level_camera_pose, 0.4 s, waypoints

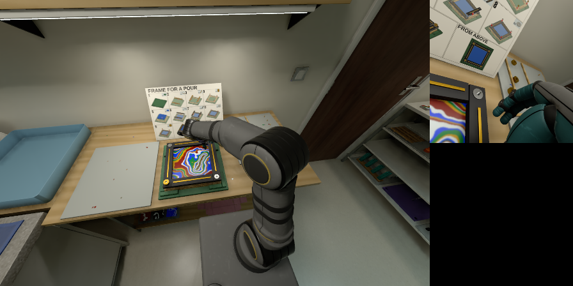R -32 530 458, 0 100 -1, 52 1 86, 37, tips 13 14 104, 20 64 106, 5 64 105. Base. Head -9 49. Camera 653, 0 75 66, 100 0 0
R492632365500600499552501586037t500500500i500500500m500500500 B500500500 E500500

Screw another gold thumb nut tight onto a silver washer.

R522633394500600500505500600037t500499500i501500500 E500499
